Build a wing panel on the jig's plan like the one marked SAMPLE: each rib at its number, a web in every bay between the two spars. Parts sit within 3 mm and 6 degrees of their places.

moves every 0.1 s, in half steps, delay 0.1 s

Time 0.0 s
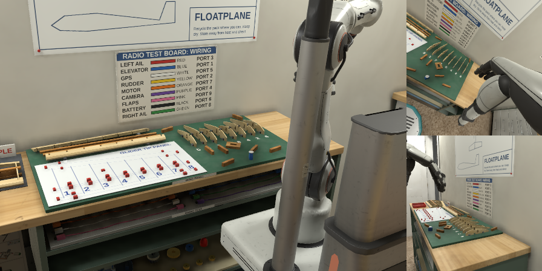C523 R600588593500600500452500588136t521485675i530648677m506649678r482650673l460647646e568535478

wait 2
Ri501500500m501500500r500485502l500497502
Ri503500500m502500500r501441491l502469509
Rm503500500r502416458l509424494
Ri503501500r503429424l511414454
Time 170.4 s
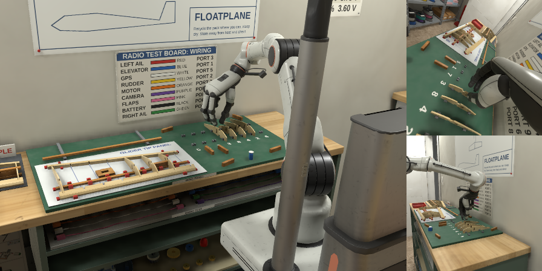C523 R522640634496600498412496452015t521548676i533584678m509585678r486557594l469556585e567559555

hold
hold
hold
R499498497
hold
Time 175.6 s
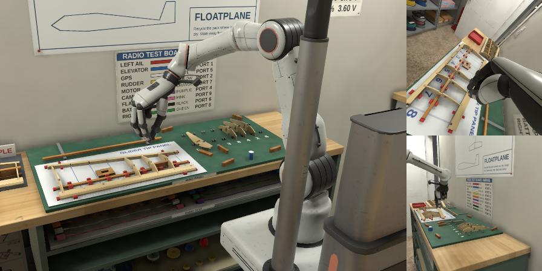C523 R458633569496600498412496453000t522558676i534574678m509573677r486559585l470557577e554540519

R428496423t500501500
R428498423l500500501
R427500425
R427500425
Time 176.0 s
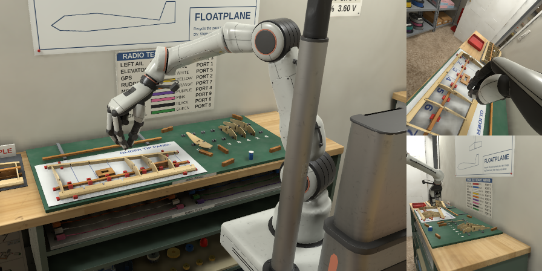C523 R439633550496600498412496453000t522558676i534574678m509573677r486559585l469557578e549540515

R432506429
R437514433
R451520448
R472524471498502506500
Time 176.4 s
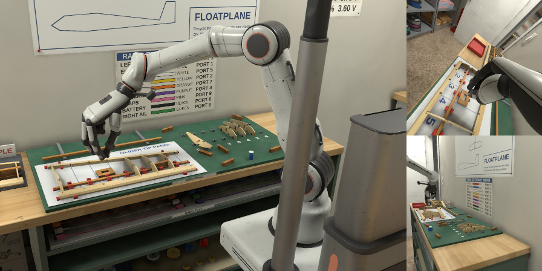C523 R426637537496600498412495453000t522558676i534574678m509573677r486559585l469557578e543542513

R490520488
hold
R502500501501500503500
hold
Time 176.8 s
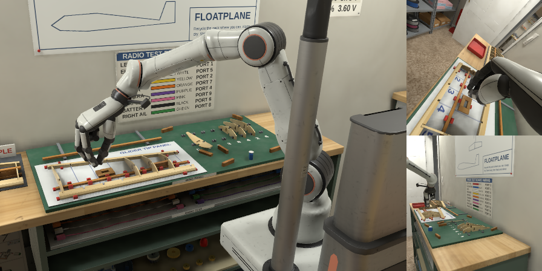C523 R425639537494600497412494453000t522558676i534574678m509573677r486559585l469557578e542542513

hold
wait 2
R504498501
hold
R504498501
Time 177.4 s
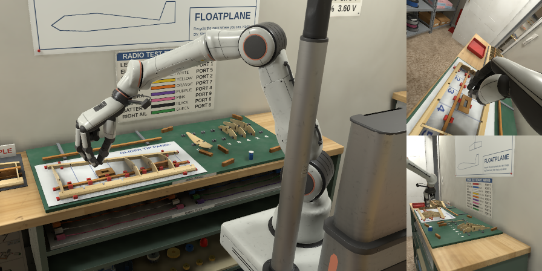C523 R426639537494600497412493453000t522558676i534574678m509573677r486559585l469557578e542542513

hold
hold
R512486508r500500501
R525474524t500498500i500503500m500503500r500499502l501499502
R545472546501498498500t500491501i500507500m500510501r500498504l501498504
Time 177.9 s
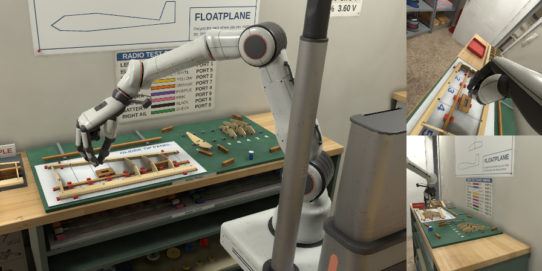C523 R427637538494600497412493453000t522558676i534574678m509573677r486559586l469557578e544542513

R562482565499496496500t500486501i501513501m500515501r500497505l501499505
R569490574500496494500i500513500r500498505l501499504
R574494578501496492500r500500503
R575496576501496490500m500502500r500501502l500500502
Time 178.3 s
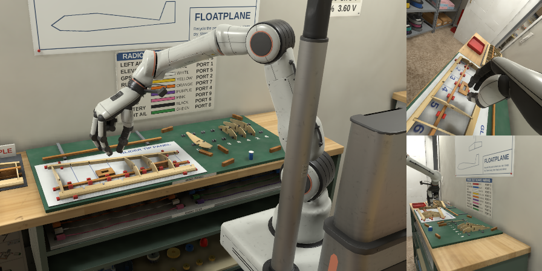C523 R442634555497600498413496451022t522545677i534588678m509588678r486556592l470555584e549541516

R576498578501496490500r500501502l500500501
R572500577501496490500
R573500580501496490500
R576500578503496491500
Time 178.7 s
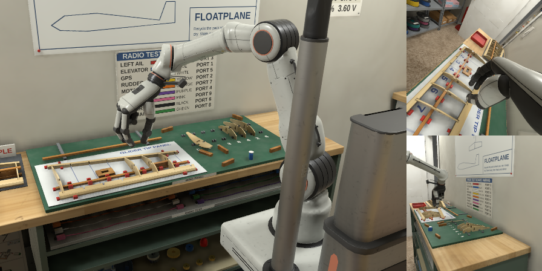C523 R457634569502600499414501449024t522544677i534589678m509589678r486557594l470555585e551542522

R575500580503496491500
R574500578501496490500
R574500578501496490500
R576500578503494491500
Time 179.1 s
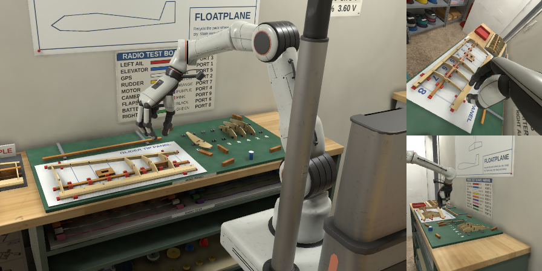C523 R473634587507600500416506447024t522544677i534589678m509589678r486557594l470555585e553544529

R576500578503494491500
R574504578503496491500
R572510577503496491500
R568524571
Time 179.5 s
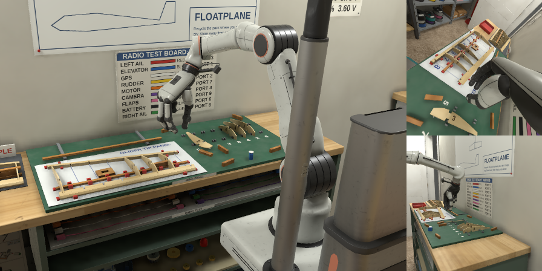C523 R491635606513599503418512444024t522544677i534589678m509589678r486557594l470555585e554548538

R557538559502498494500
R538542537
R517534517501500496500
R505518504
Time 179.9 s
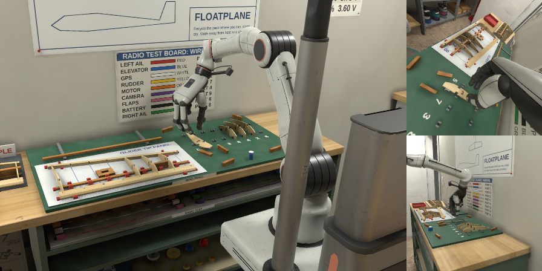C523 R499642615515599503419514443024t522544677i534589678m509589678r486557594l470555585e555552544

hold
R501498498
hold
hold
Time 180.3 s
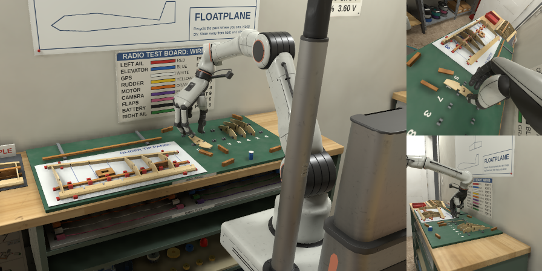C523 R500644615516599503419515443024t522544677i534589678m509589678r486557594l470555585e555552544

hold
hold
R501498498
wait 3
R502510501
R501522503501502498500
R501526503
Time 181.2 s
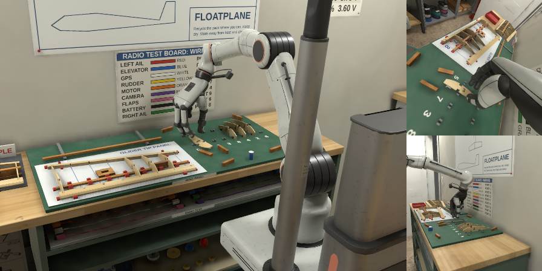C523 R500646615516599503419515443024t522544677i534589678m509589678r486557594l470555585e554553545

R503522499501500498500
R503512497
hold
hold
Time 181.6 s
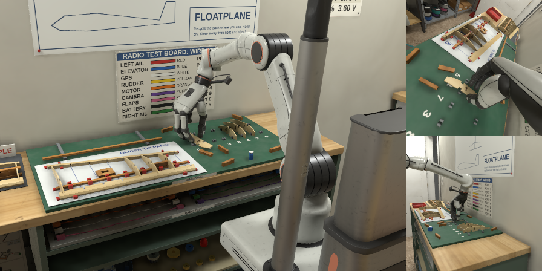C523 R500650615517598503419516444024t522544677i534589678m509589678r486557594l470555585e554554546

R503500499505500504500
R503502497507500505500
R503498497505500504500
hold
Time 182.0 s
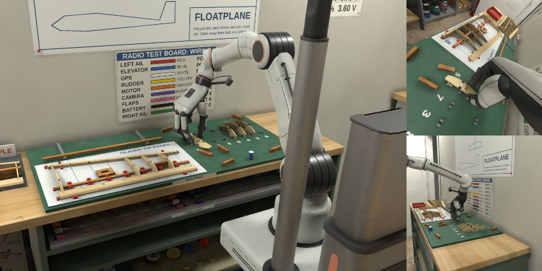C523 R500650615515599506419516444024t522544677i534589678m509589678r486557594l470555585e555552544

hold
hold
R501500498
hold
R503500499
R503500499
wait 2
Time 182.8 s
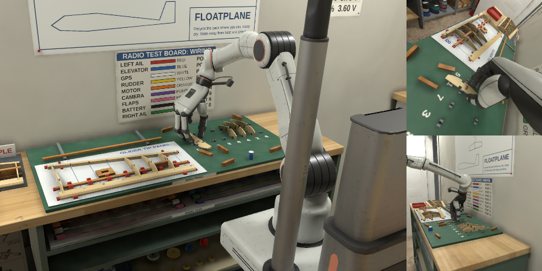C523 R500650616515599507419516444024t522544677i534589678m509589678r486557594l470555585e555552544

Rt500504500i500499501m500497500
R504498499t500506500i500497501m500495500
Rt499506500i500496501m500495500
R504500501t499506500i500493500m500495500
R504500501t500500499i500492499m500499499
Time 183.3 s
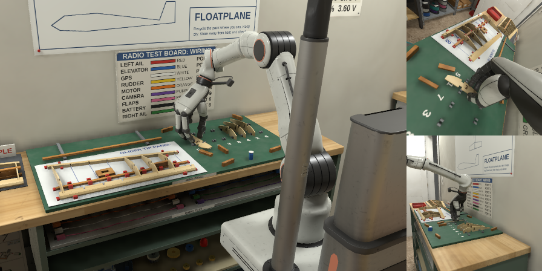C523 R500650616514599507419516444016t522549677i534587679m509585679r486557594l470555585e555552544

Ri500492499
Rt500506498i499496498m500496498r500500499l500500499
R504500499t501510498m500496499r500500496l501500496
Rt501509499
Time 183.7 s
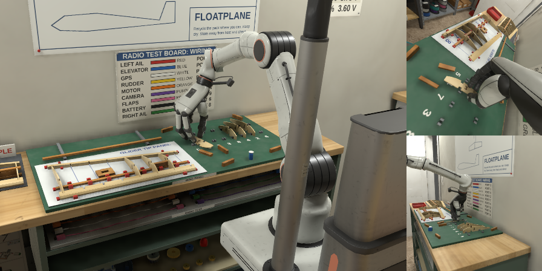C523 R500650616515599507419516444013t521549677i534583678m509585678r486557593l470555583e555552544

R503502499i499497499r500500496l501501496
Rr500500496l501501496
hold
R504502499t500502499r500501496l500501497
